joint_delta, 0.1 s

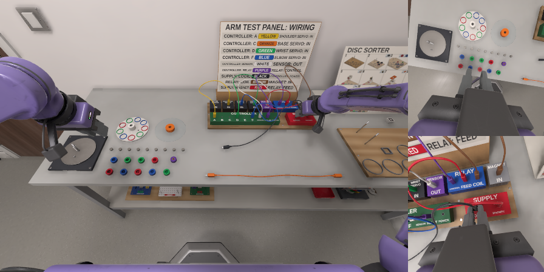R joints 131 31 2 81 -17 -19 -5, 664 -427 76, 56 0 -83, 0 -100 0, 11. L joints 169 76 35 132 -50 -100 80, 422 290 244, 37 0 -93, 0 -100 0, 21. Torso joints 686. Head 0 52. Camera 126 0 596, 62 0 -78, 0 -100 0

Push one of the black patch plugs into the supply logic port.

R490501503497498508497489
